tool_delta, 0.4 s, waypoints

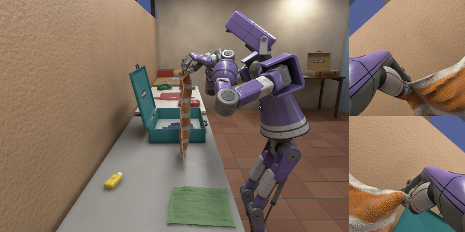R 58 145 1504, -71 71 1, -71 -71 2, 0, tips 15 47 121, 28 53 125, 4 57 125, -13 50 122. L 53 146 1294, -71 71 1, 71 71 -2, 0, tips 14 -40 125, 21 -51 126, 2 -49 125, -12 -47 121. Base. Camera 683, -1 28 96, 100 2 0

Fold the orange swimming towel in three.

R494486528t504524487i491483491m501489495r500500500 L494515528t505464481i497523489m503510494r500499500 B500500500
